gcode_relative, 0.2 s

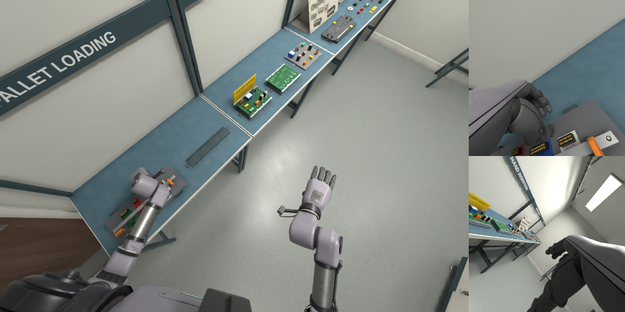R 418 -252 267, 50 -32 -80, 83 -10 55, 96, tips 15 -12 123, 26 105 124, 5 106 125, -16 106 122, -40 102 103. L 319 456 91, 0 0 -100, -41 -91 0, 21, tips 13 -31 123, 22 -67 125, 5 -67 125, -11 -40 66, -27 -38 59. Base. Camera 215 12 913, 35 8 -93, 22 -98 0

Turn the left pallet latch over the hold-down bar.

T2 G91 G1 X-22.0 Y33.8 Z-0.5 A0.0 B0.2 C-11.1 S25.7
T2 M100 (thumb) 0.3 1.2 -0.7
M100 (base) 0.1 -0.1 0.0
